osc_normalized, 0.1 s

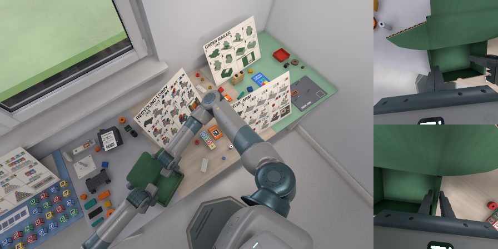R 478 -159 35, 0 -1 -100, 4 -100 1, 24. L 470 20 94, 0 -10 -99, 3 -99 10, 0. Base. Camera 211 -48 1197, 29 -31 -91, -84 -54 -8

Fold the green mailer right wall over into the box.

[-0.002, 0.002, 0.108, 0.000, 0.000, 0.000, 0.62, 0.000, 0.000, 0.000, 0.000, 0.000, 0.000, 0.92, 0.000, 0.000, 0.000]
